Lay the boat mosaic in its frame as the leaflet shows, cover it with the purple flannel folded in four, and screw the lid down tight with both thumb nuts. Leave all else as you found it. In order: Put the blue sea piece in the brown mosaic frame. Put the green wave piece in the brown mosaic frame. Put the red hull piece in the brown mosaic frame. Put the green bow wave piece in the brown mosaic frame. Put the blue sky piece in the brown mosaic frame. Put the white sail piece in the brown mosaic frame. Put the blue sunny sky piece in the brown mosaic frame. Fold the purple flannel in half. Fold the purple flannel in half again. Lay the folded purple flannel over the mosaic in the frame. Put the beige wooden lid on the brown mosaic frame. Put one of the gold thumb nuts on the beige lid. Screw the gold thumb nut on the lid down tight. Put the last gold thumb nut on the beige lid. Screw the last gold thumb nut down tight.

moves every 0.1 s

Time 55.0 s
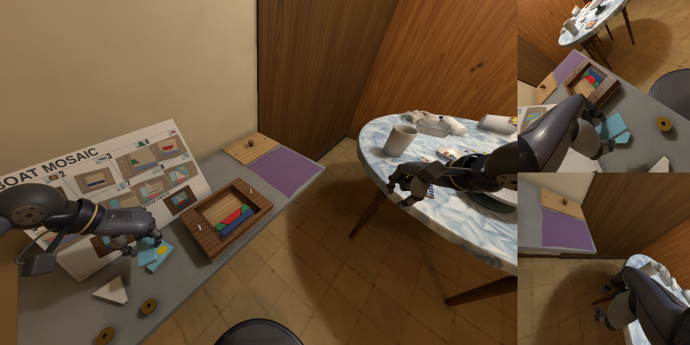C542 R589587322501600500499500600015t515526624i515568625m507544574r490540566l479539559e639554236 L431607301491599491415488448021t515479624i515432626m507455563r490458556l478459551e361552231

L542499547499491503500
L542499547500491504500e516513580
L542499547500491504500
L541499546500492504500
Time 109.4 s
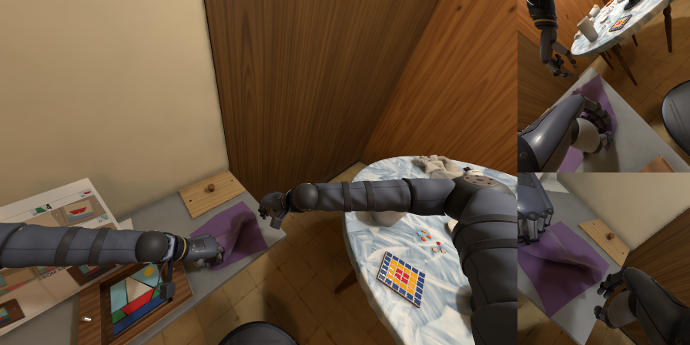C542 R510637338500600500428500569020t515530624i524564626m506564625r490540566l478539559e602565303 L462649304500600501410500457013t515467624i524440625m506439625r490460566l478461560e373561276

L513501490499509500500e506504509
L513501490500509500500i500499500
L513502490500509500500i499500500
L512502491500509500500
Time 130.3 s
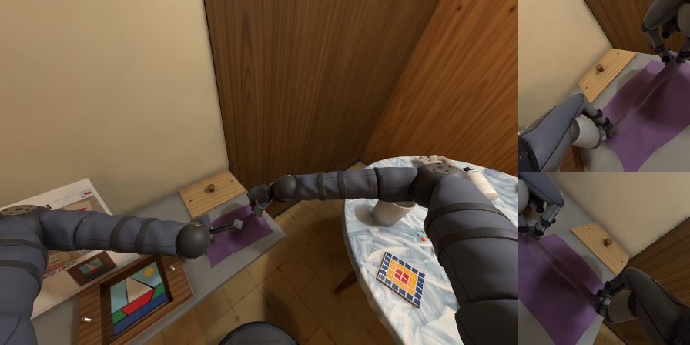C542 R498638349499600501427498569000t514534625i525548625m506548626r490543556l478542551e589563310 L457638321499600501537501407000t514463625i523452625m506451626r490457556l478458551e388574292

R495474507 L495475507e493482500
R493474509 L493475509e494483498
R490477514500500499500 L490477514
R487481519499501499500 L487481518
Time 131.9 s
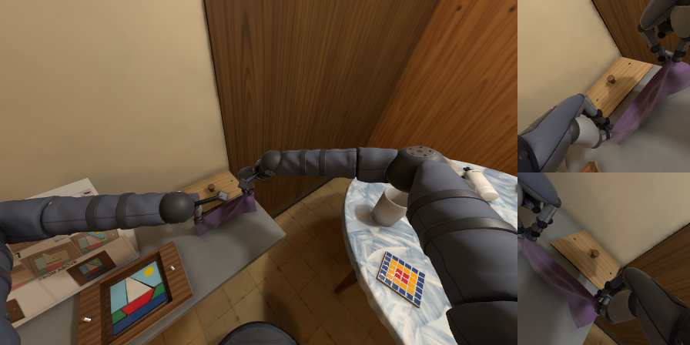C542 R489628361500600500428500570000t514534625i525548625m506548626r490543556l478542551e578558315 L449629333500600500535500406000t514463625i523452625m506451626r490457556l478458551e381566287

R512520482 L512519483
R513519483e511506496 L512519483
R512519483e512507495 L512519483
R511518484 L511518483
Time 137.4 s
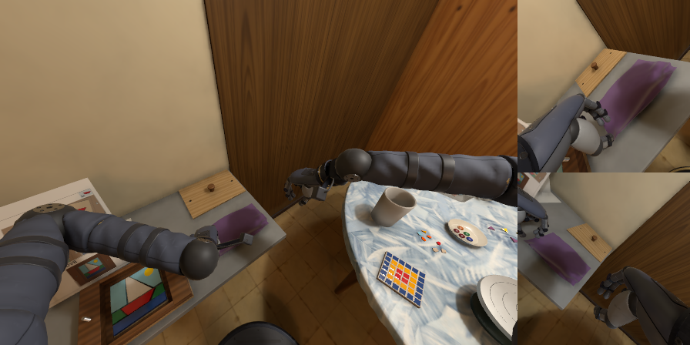C542 R530609338500600500428500570020t515529624i524564625m506564625r490540566l478539560e619545288 L465637310500600500535500406020t515471624i524436625m506435625r490460566l479461559e394579296

L500494500500503500500t500505500i500495500m500495500
L501488501500507500500t500513500i500486500m500487500
L502485505500515500500t500514500i500486500m500486500
L504485511500523500500i500490500
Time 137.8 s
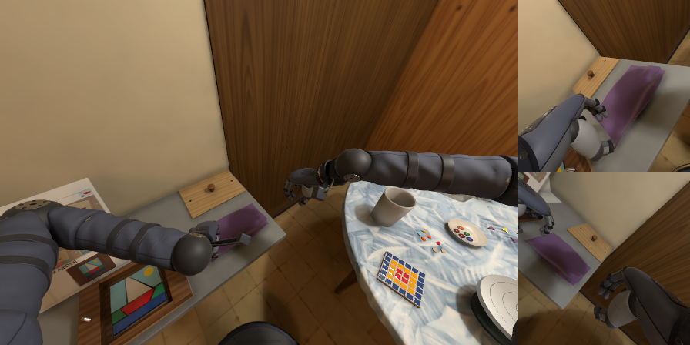C542 R530609338500600500428500570020t515529624i524564625m506564625r490540566l478539560e619545288 L466632312500600500519500402045t515483624i524423625m506422625r490460566l479461559e391575295

L507493519500531500500e479475488
L510501524500536500500e479476487
L511506528500539499500e483481487
L511509529500540499500e489482492
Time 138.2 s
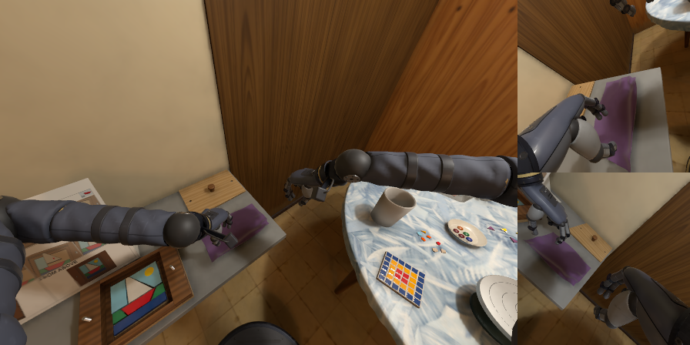C542 R530610338500600500428500570020t515529624i524564625m506564625r490540566l478539560e619545288 L470633323499600499464499407050t515486624i524421625m506420625r490460566l479461559e384566290

L511510529500539499500
L511511528500537499500
L509513524500531499500
L507514518501523498500
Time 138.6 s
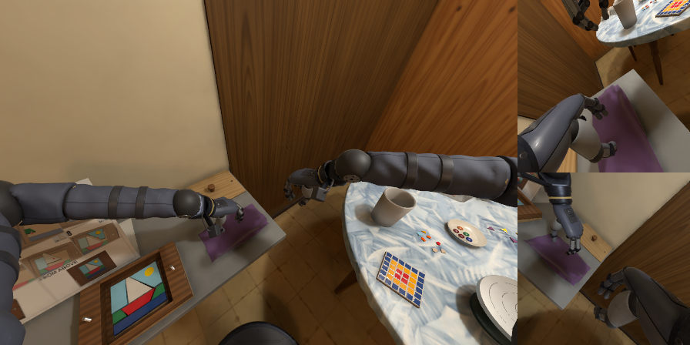C542 R530610338500600500428500570020t515529624i524564625m506564625r490540566l478539560e619545288 L475638333499600500423499436050t515486624i524421625m506420625r490460566l479461559e386559293

R500500500 L504513511501513499500
L501510504500505500500
L500506500
hold
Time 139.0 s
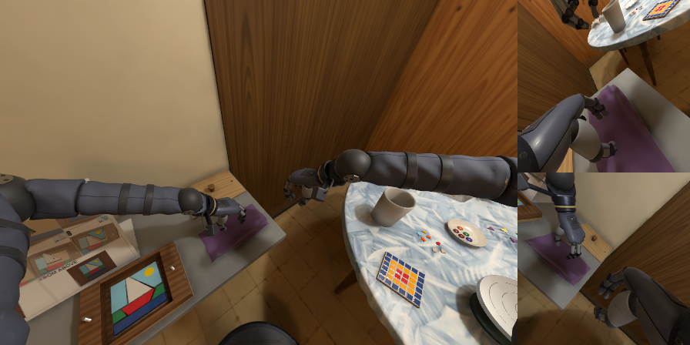C542 R530610338500600500428500570020t515529624i524564625m506564625r490540566l478539560e619545288 L475642335499600500418499443050t515486624i524421625m506420625r490460566l479461559e388558296

L500500500
hold
L500501500
L501506501501500499500
L502511501e503507502
L502514501500499499500e505509503
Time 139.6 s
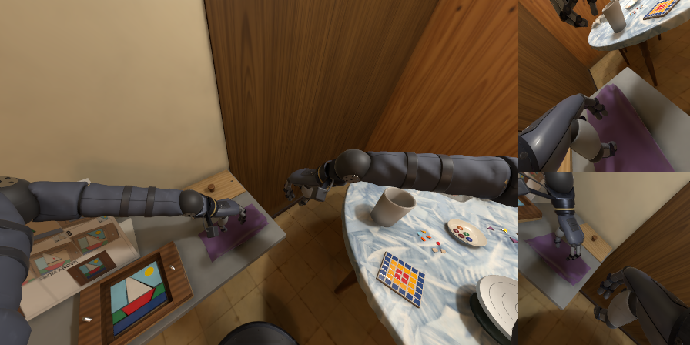C542 R530610338500600500428500570020t515529624i524564625m506564625r490540566l478539560e619545288 L476644336500600501418501443050t515486624i524421625m506420625r490460566l479461559e389560296

L501515501
L501511501
L500507500
L500503500
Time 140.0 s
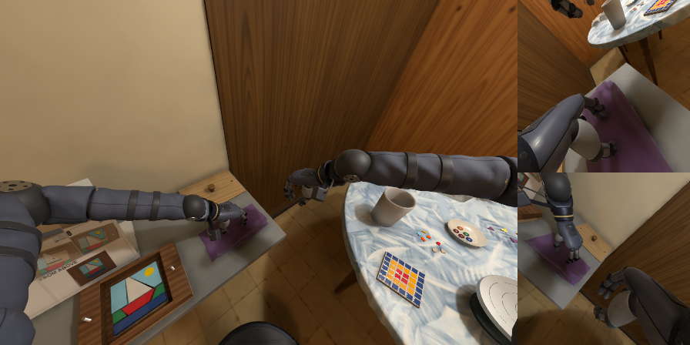C542 R530610338500600500428500570020t515529624i524564625m506564625r490540566l478539560e619545288 L476649336501600500419501442050t515486624i524421625m506420625r490460566l479461559e390564297

hold
hold
L500503499t500494500i500505500m500505500
L500504499
Li500505500
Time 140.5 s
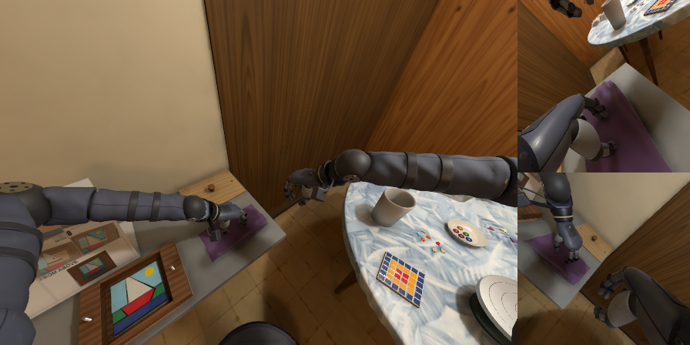C542 R530610338500600500428500570020t515529624i524564625m506564625r490540566l478539560e619546288 L476650336501600501419501442045t515484624i524424625m506424625r490460566l479461559e390564297

L500505500i500505500m500505500
Lt501496500i500505500
L499505500500500500500i500505500m500505500
Li500505500m500504500
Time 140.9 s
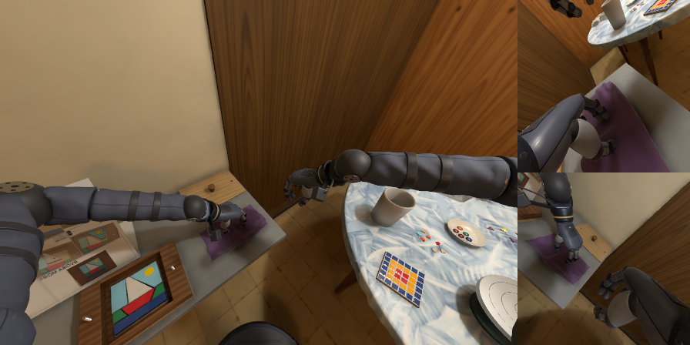C542 R530610338500600500428500570020t515529624i524564625m506564625r490540566l478539560e619546288 L477650336501600501419501442038t514482624i524429625m506428625r490460566l479461559e390564297

Lt501495500i500505500m500504500
Li500505500m500505500
Lt501500500i500505500
Li500506500m500505500
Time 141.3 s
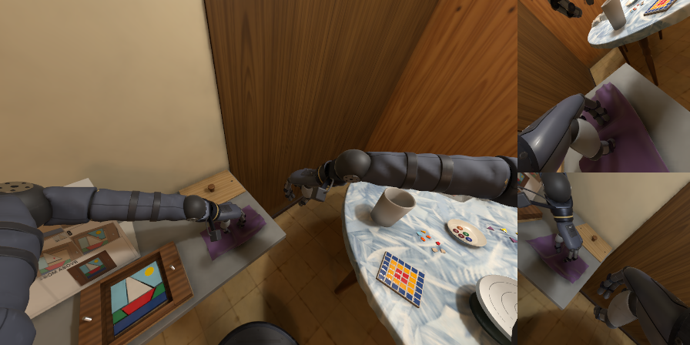C542 R530610338500600500428500570020t515529624i524564625m506564625r490540566l478539560e619546288 L477650336501600501419501442032t515481624i524434626m506434625r490460566l479461559e390564297

Li500506500m500505500
Li500506500
Li500506500m500505500
Li499506499m500505500
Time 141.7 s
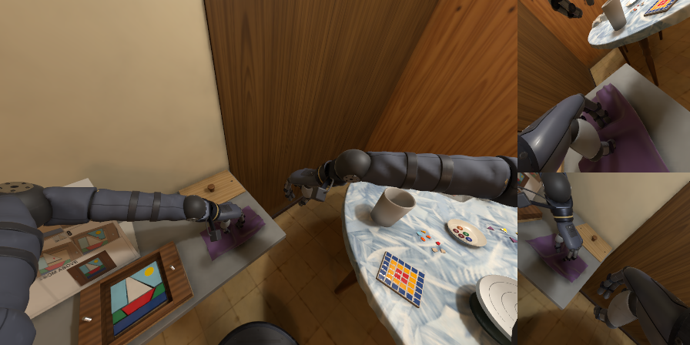C542 R530610338500600500428500570020t515529624i524564625m506564625r490540566l478539560e619546288 L477650337502600501419502442027t515482624i524440626m506439625r490460566l479461559e390564297

Li499507499m500505500
Li500506500m500505500
Lm500504500
Li500505500m500504500
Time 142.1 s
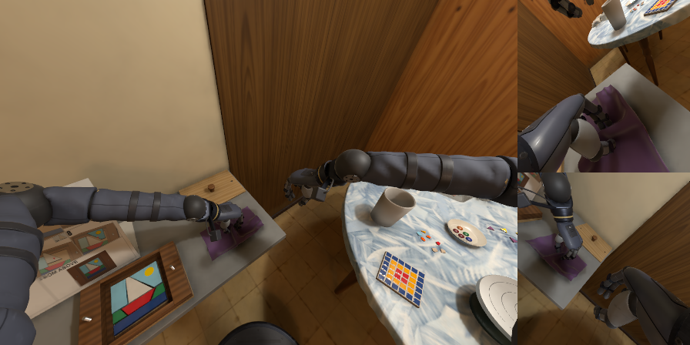C542 R530610338500600500428500570020t515529624i524564625m506564625r490540566l478539560e619545288 L477650337501600501419502442020t515482624i524447626m506446625r490460566l479461559e390564297

Li500505499m500505500
Li500505499
L498504499i500504499m500504500
L499499499t500494500i499500500m500500499
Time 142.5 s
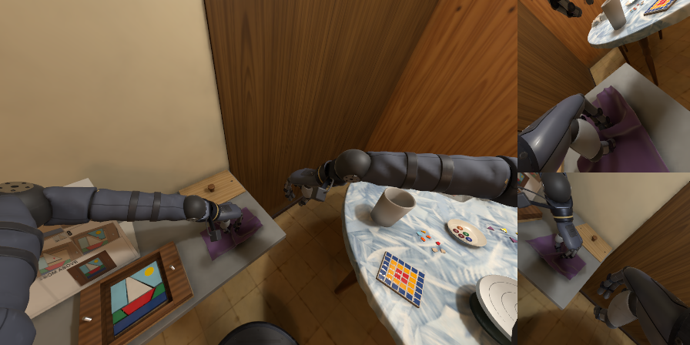C542 R530610338500600500428500570020t515529624i524564625m506564625r490540566l478539560e619546288 L477650336501600501419501442014t515481624i524452625m506451625r490460566l479461559e390564297

L499495500t501488499i499502499m500502499r500500499l500500499
L499491500t501483497i498505498m499505497r500500497l501500497
L500489500t501485497i498506498m499506498
L500493500t501489498i498505498m500506498r500500497l501499497
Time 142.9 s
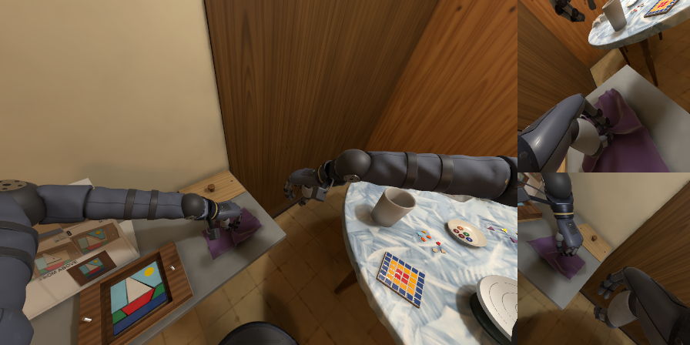C542 R530610338500600500428500570020t515529624i524564625m506564625r490540566l478539560e619545288 L476647336501600500419501442000t516469623i523455624m506454623r490460564l479461558e389562296

Li498505498r500500497l501499497
Lt501490497m500505498
Lt501489497r500500497l500500498
Lr500499497l500500498
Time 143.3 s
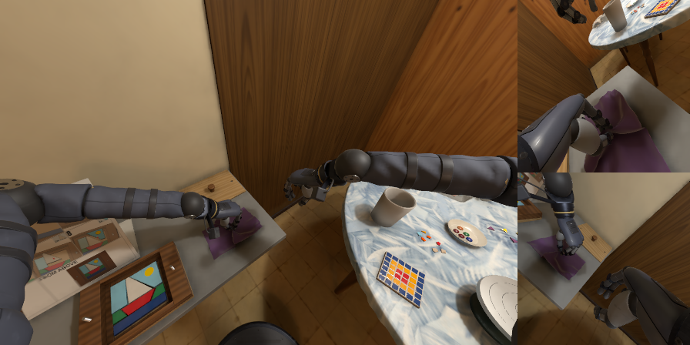C542 R530610338500600500428500570020t515529624i524564625m506564625r490540566l478539560e619545288 L476646336501600501419501442000t516469623i522455624m507455624r490460560l479460554e389562296

Ll500500498
Lt501488497r500499498l500499498
L500496500
L500491500r499499499
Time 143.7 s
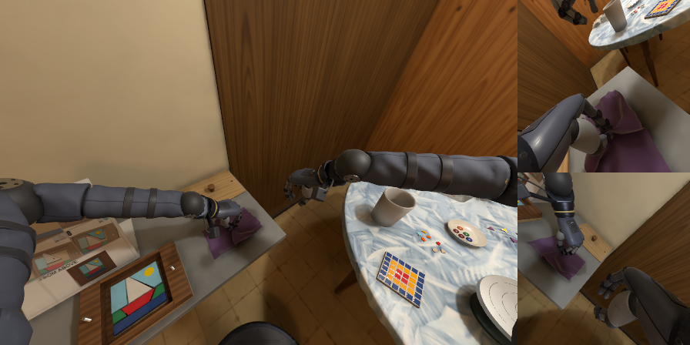C542 R530610338500600500428500570020t515529624i524564625m506564625r490540566l478539560e619545288 L476645336501600501419501442000t516468624i522455624m507455624r490459557l479459552e389561296

L500484500l500499499
L500477500r500499499
L500472500r500499499e497479499
L500469500r500499499
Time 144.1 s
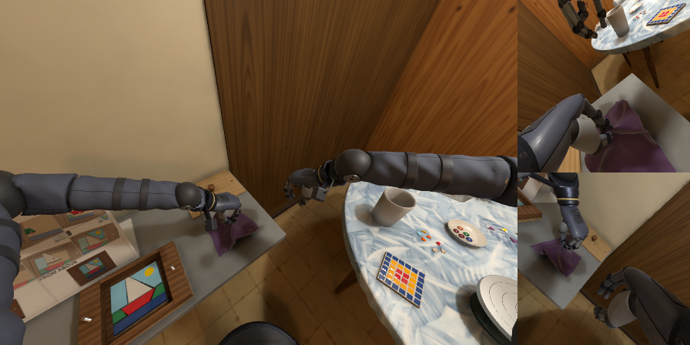C542 R530610338500600500428500570020t515529624i524564625m506564625r490540566l478539560e619545288 L476634336501600501419501442000t516468624i522454624m507455624r490458556l478458551e388555295

L501469500
L501469500
L500470499r500499500
L499469500
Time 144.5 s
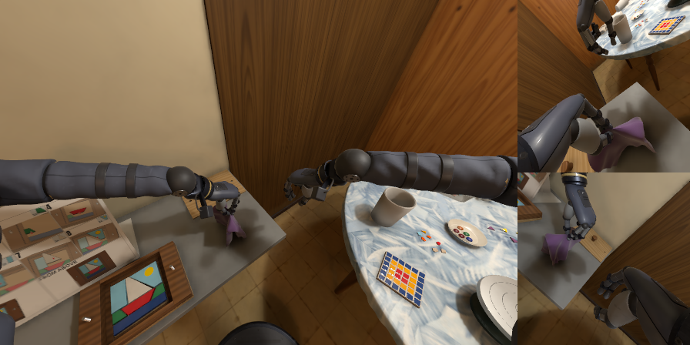C542 R530610338500600500428500570020t515529624i524564625m506564625r490540566l478539560e619545288 L476620336501600501419501442000t516468624i522454624m507455624r490457556l478458551e386547293

L500469500e498481495
L500470500
L499471499
L498471498
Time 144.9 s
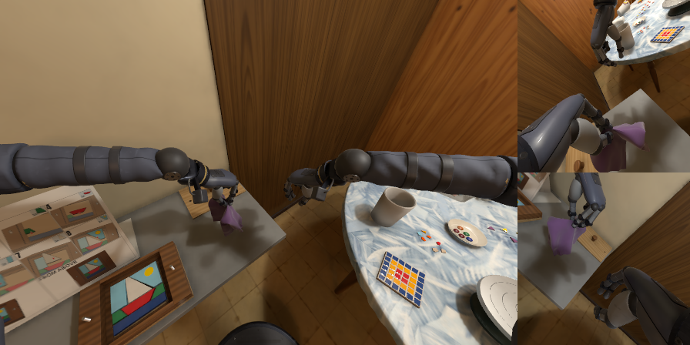C542 R530610338500600500428500570020t515529624i524564625m506564625r490540566l478539560e619545288 L476607336501600501419501442000t516468624i522454624m507455624r490457556l478458551e384540291

L492477493
L483485486
L475491480
L469497475e474504465
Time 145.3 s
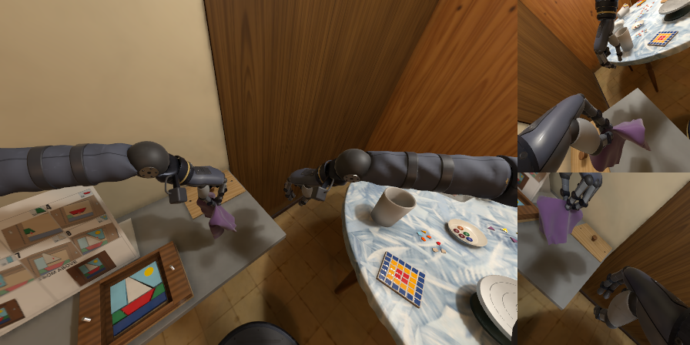C542 R530610338500600500428500570020t515529624i524564625m506564625r490540566l478539560e619545288 L467601329501600501419502442000t516468624i522454624m507455624r490457556l478458551e378538282

L466500472
L466500472
L467500472
L467500472499501501500
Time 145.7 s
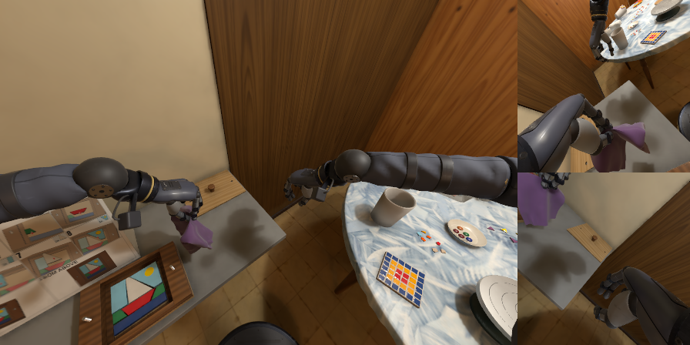C542 R530610338500600500428500570020t515529624i524564625m506564625r490540566l478539560e619546288 L453601316501600501419502442000t516468624i522454624m507455624r490457556l478458551e366544262

L466500472
L466500473
L466500473
L466500473
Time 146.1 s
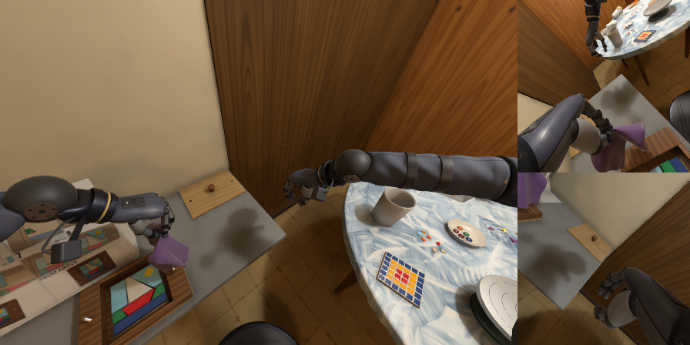C542 R530610338500600500428500570020t515529624i524565625m506564625r490540566l478539560e619546288 L438601304501600501418501442000t516468624i522454624m507455624r490457556l478458551e361554238

L468502473499500501500e503528447
L470505476
L477512482
L486519489
